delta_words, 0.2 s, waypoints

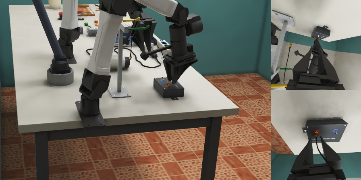R 156 573 1530, 18 98 7, -42 2 91, 29. L 64 512 1681, 37 58 -72, 89 0 46, 23. Camera 634, 2 38 93, 100 -4 0

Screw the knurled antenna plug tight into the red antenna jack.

R left 6 down 3 near 2 open 1 L right 0 tipaway 0
